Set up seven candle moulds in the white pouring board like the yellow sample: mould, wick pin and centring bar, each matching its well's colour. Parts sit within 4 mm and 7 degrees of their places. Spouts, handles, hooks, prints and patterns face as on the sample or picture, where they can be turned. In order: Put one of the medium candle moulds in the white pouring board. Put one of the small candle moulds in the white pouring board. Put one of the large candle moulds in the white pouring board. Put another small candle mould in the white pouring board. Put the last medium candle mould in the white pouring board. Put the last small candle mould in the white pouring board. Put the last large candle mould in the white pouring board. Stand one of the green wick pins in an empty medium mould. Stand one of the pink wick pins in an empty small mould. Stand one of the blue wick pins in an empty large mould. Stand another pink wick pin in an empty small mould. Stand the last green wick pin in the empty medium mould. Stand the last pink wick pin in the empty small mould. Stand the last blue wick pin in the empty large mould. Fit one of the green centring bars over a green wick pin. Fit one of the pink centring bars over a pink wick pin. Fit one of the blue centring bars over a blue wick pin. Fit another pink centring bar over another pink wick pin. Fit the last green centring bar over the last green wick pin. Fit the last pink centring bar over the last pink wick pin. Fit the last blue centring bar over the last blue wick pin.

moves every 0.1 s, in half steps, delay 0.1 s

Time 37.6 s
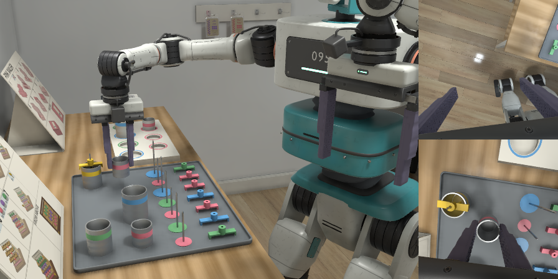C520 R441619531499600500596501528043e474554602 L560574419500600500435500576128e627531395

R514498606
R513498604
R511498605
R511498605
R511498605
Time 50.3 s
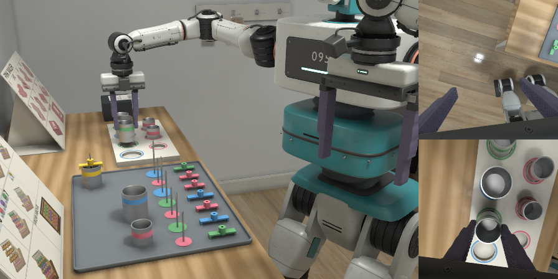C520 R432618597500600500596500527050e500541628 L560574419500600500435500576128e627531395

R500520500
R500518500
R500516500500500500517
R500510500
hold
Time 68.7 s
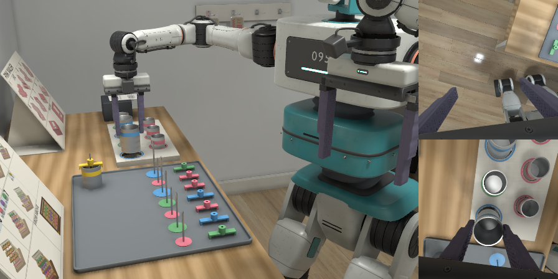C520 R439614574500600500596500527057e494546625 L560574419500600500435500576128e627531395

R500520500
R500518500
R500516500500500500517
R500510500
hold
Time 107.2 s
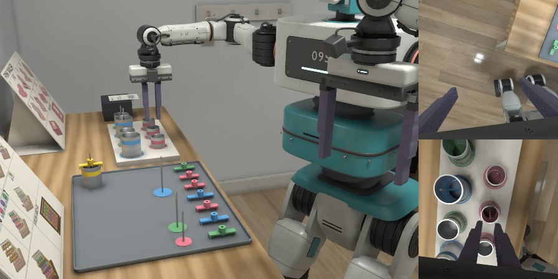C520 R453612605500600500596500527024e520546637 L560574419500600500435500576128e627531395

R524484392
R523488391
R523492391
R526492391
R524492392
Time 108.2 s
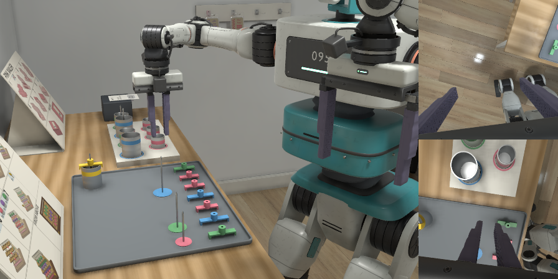C520 R465607548500600501596499527024e487547619 L560574419500600500435500576128e627531395

R523492391e431496409 Le500500500
R523492391e440488403
R523492391e447490397
R524492392e456498391
R524492392e466498391
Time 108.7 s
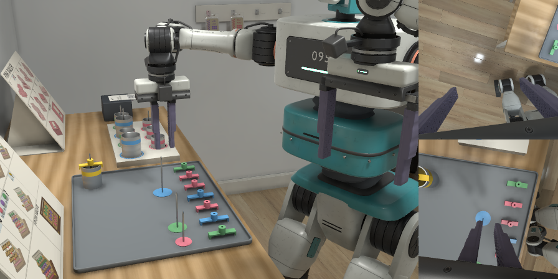C520 R471604516500600501596499527024e466545586 L560574419500600500435500576128e627531395

R524492389e476492390
R524494389e485496390
R524498392e494498392
R523506396
R521512406
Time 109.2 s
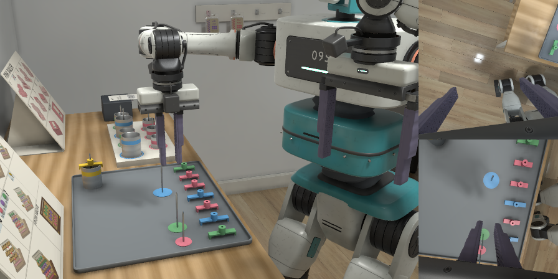C520 R478603486501600501596499527024e462544555 L560574419500600500435500576128e627531395

R515518433
R508522464
R501516486
R499506496
hold
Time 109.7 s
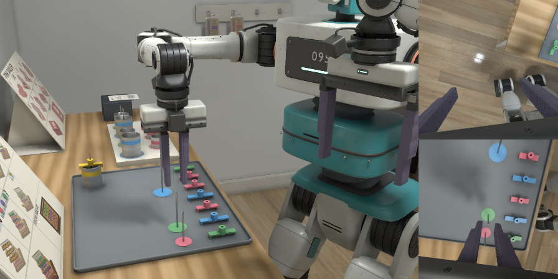C520 R480607473500600501596499527024e464546546 L559574419500600500435500576128e627531395

hold
hold
hold
R500512500
R503524500
R501538501
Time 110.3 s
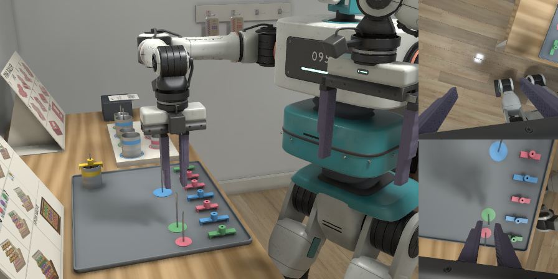C520 R480610473500600501596500527024e464547546 L560574419500600500435500576128e627531395

R500542500
R500536500
R500524500
R500510500
hold
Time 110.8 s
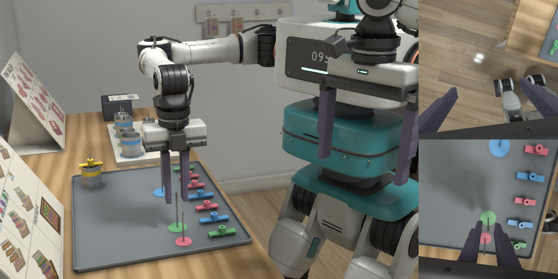C520 R480617473500600500596500527024e464551546 L560574419500600500435500576128e627531395

R500500500
R500500500499500501476
hold
hold
hold
hold
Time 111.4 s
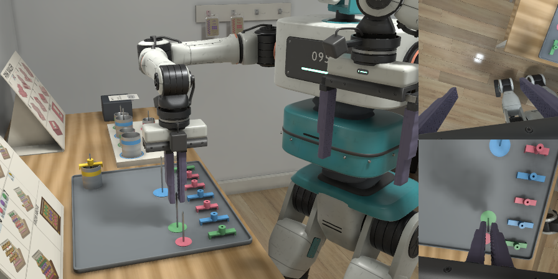C520 R480617473500600500596500527003e464551547 L560574419500600500435500576128e627531395

hold
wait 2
R500484500
R500462500
R500434500
R500416503
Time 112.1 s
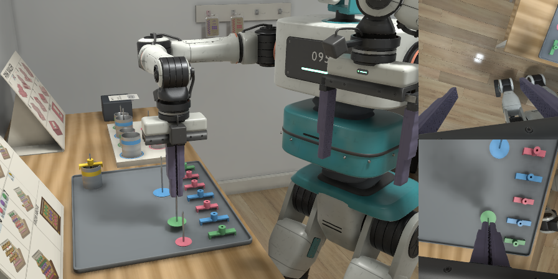C520 R480612473500600500596500527002e464549547 L560574419500600500435500576128e627531395

R497408508
R492414521
R482432546
R471448572
R463468590
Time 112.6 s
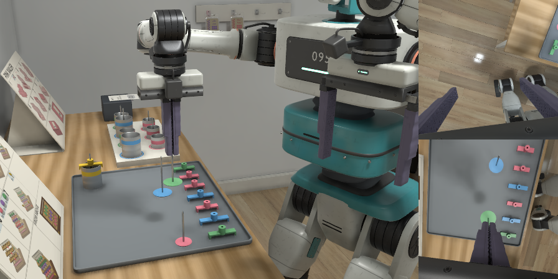C520 R476589483500600499596501527002e463539555 L560574418500600500435500576128e627531395

R461482600e498498599
R461492603e505502601
R458496603e512508600
R458502603e519510596
R459504601
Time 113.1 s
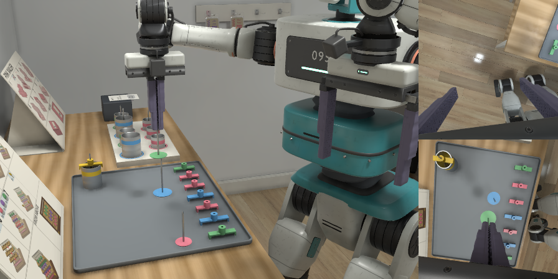C520 R466587511500600499596500527002e465540583 L560574419500600500435500576128e627531395

R459504601
R459502601
R459502601
R458502603503500500500
R458502603
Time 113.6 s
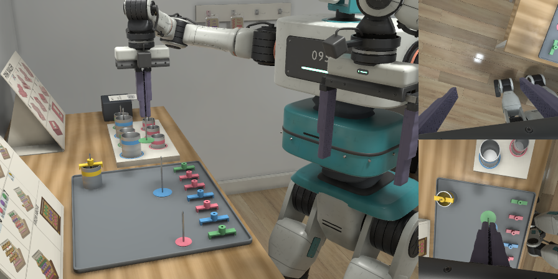C520 R455587539500600499596500528002e476544607 L560574419500600500435500576128e627531395

R459502601
R459502601
R459502601
R459504601
R459504601
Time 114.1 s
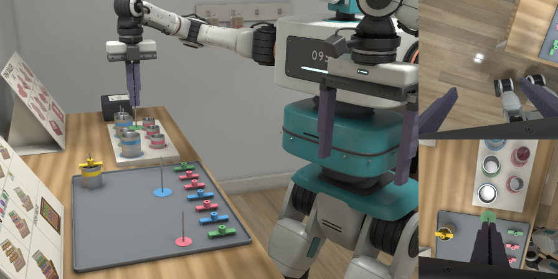C520 R444588567500600500596500528002e489546621 L560574419500600500435500576128e627531395

R458508603e531508529
R458514600e527510524
R462522593e523506520
R467530580e523502517
R479536554e516502512
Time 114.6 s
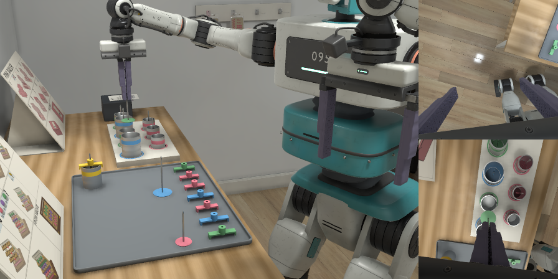C520 R434593593500600500596500527002e497547627 L560574419500600500435500576128e627531395

R489534526e510502508
R495520510e503500503
Re501500501
hold
hold
R500510497
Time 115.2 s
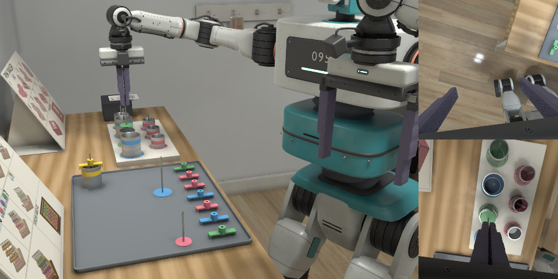C520 R433598597500600500596500527002e499547628 L560574419500600500435500576128e627531395

R500522497
R501524499
R501524499
R500530500
R500540500
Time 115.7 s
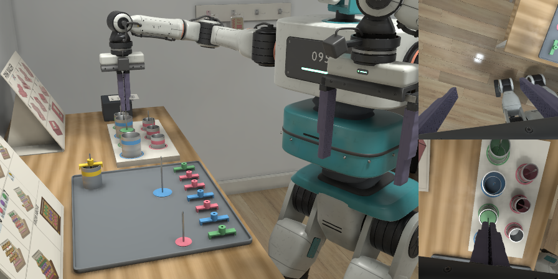C520 R433603596500600500596500527002e500547629 L560574419500600500435500576128e627531395

R500548500
R500548500
R500538500
R500524500500500500522
R500510500
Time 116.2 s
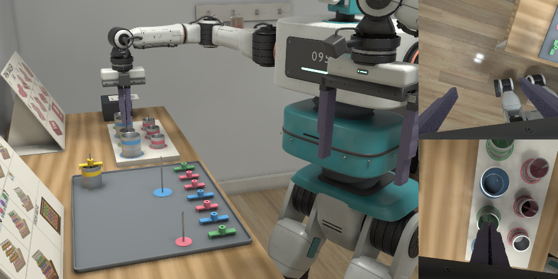C520 R433615596500600500596500527002e500547629 L560574419500600500435500576128e627531395

hold
R500500500
hold
hold
hold
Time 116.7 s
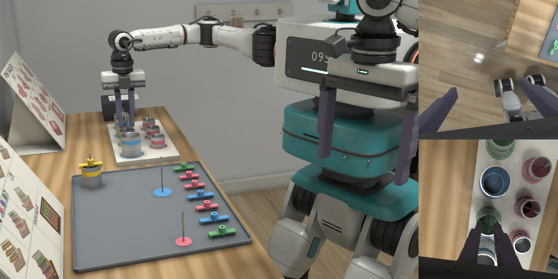C520 R433616596500600500596500527024e500547629 L560574419500600500435500576128e627531395

hold
R500484500
R502468496
R508460476e494506500
R518460454e490506495
R528466429e486502491
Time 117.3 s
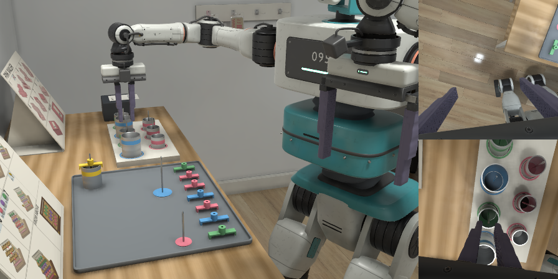C520 R434609593500600500596500527024e500547629 L560574419500600500435500576128e627531395

R536476411e478498485
R538486401e470498481
R538494401e467498476
R539498400
R539500400
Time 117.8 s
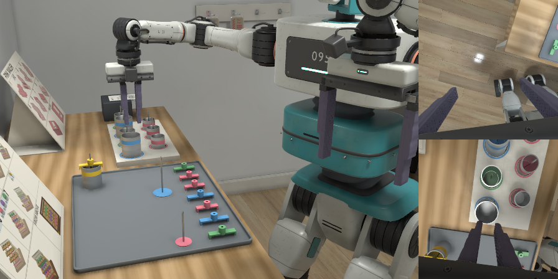C520 R444604565500600501596500527024e491547623 L560574419500600500435500576128e627531395

R539500400
R539500400
R538500401
R538500401497500500500
R539502400e453490432 Le500500500
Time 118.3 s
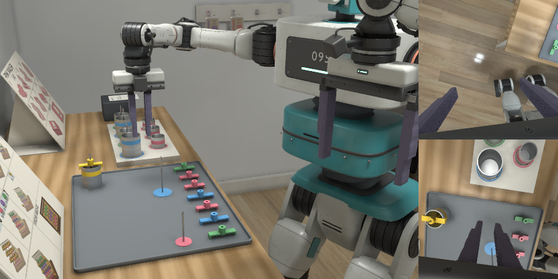C520 R455604538500600501596500527024e477547608 L560574419500600500435500576128e627531395

R539502400
R538500401
R539500400
R539500400
R539500400
